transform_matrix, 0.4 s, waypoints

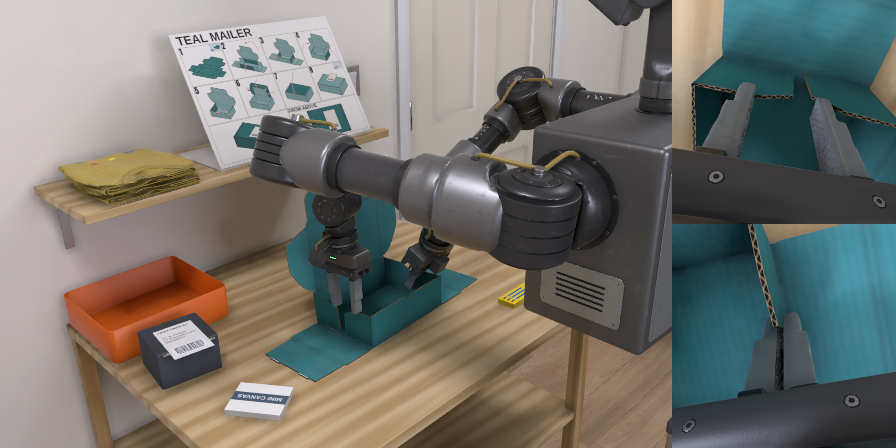R 582 -56 31, 47 5 -88, 11 -99 0, 2. L 545 166 78, -5 0 -100, 99 9 -5, 45. Camera -368 898 714, 73 -57 -37, -63 -77 -6
right matrix: 0.875 0.109 0.471 0.582 0.098 -0.994 0.049 -0.056 0.474 0.003 -0.881 0.031; gripper: 0.002
left matrix: -0.094 0.994 -0.048 0.545 0.996 0.093 -0.005 0.166 0.000 -0.048 -0.999 0.078; gripper: 0.045

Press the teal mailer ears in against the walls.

right matrix: 0.875 0.110 0.471 0.584 0.098 -0.994 0.049 -0.056 0.474 0.003 -0.881 0.029; gripper: 0.015
left matrix: -0.093 0.994 -0.060 0.546 0.996 0.093 -0.005 0.166 0.000 -0.060 -0.998 0.070; gripper: 0.047
